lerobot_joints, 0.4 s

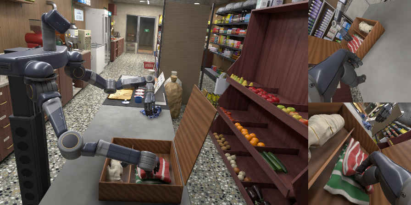R joints 40 59 -69 40 106 -77 -107, 583 -233 60, 18 20 -96, 0 98 21, 0, tips 15 33 125, 21 48 125, 5 49 125, -13 48 122, -27 49 109. L joints 42 65 -55 58 90 -94 -94, 565 241 188, 19 -9 -98, 18 98 -5, 31, tips 15 -24 124, 21 -69 126, 4 -69 125, -12 -70 122, -28 -72 109. Torso joints 630. Base. Camera 538 -1111 745, 4 94 -33, 100 -1 8
{"right_j1.pos": 40.2, "right_j2.pos": 59.0, "right_j3.pos": -69.0, "right_j4.pos": 39.6, "right_j5.pos": 105.8, "right_j6.pos": -76.5, "right_j7.pos": -107.2, "right_grip.pos": 0, "right_thumb_x.pos": 14.7, "right_thumb_y.pos": 33.4, "right_thumb_z.pos": 124.5, "right_index_x.pos": 20.7, "right_index_y.pos": 47.9, "right_index_z.pos": 124.8, "right_middle_x.pos": 5.3, "right_middle_y.pos": 49.3, "right_middle_z.pos": 125.1, "right_ring_x.pos": -12.6, "right_ring_y.pos": 47.7, "right_ring_z.pos": 122.1, "right_little_x.pos": -27.3, "right_little_y.pos": 49.2, "right_little_z.pos": 109.0, "left_j1.pos": 41.8, "left_j2.pos": 64.6, "left_j3.pos": -54.6, "left_j4.pos": 58.0, "left_j5.pos": 90.4, "left_j6.pos": -94.4, "left_j7.pos": -94.3, "left_grip.pos": 32, "left_thumb_x.pos": 14.6, "left_thumb_y.pos": -23.7, "left_thumb_z.pos": 124.1, "left_index_x.pos": 21.3, "left_index_y.pos": -69.3, "left_index_z.pos": 125.6, "left_middle_x.pos": 3.7, "left_middle_y.pos": -69.5, "left_middle_z.pos": 125.4, "left_ring_x.pos": -12.4, "left_ring_y.pos": -70.1, "left_ring_z.pos": 121.8, "left_little_x.pos": -27.7, "left_little_y.pos": -71.6, "left_little_z.pos": 109.2, "t1.pos": 629.5, "forward.pos": 0.0, "left.pos": 0.0, "turn_left.pos": 0.0}

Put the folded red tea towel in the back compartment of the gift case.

{"right_j1.pos": 40.2, "right_j2.pos": 58.9, "right_j3.pos": -68.8, "right_j4.pos": 39.4, "right_j5.pos": 105.8, "right_j6.pos": -76.6, "right_j7.pos": -107.6, "right_grip.pos": 0, "right_thumb_x.pos": 17.9, "right_thumb_y.pos": 63.5, "right_thumb_z.pos": 111.7, "right_index_x.pos": 19.0, "right_index_y.pos": 33.0, "right_index_z.pos": 117.9, "right_middle_x.pos": 4.9, "right_middle_y.pos": 42.6, "right_middle_z.pos": 121.2, "right_ring_x.pos": -12.5, "right_ring_y.pos": 47.5, "right_ring_z.pos": 121.8, "right_little_x.pos": -27.3, "right_little_y.pos": 49.2, "right_little_z.pos": 109.0, "left_j1.pos": 41.8, "left_j2.pos": 64.6, "left_j3.pos": -54.6, "left_j4.pos": 58.0, "left_j5.pos": 90.4, "left_j6.pos": -94.4, "left_j7.pos": -94.3, "left_grip.pos": 32, "left_thumb_x.pos": 14.6, "left_thumb_y.pos": -23.8, "left_thumb_z.pos": 124.1, "left_index_x.pos": 21.3, "left_index_y.pos": -70.1, "left_index_z.pos": 125.5, "left_middle_x.pos": 3.8, "left_middle_y.pos": -69.8, "left_middle_z.pos": 125.5, "left_ring_x.pos": -12.2, "left_ring_y.pos": -69.4, "left_ring_z.pos": 121.7, "left_little_x.pos": -28.1, "left_little_y.pos": -70.8, "left_little_z.pos": 109.5, "t1.pos": 629.5, "forward.pos": 0.0, "left.pos": 0.0, "turn_left.pos": 0.0}
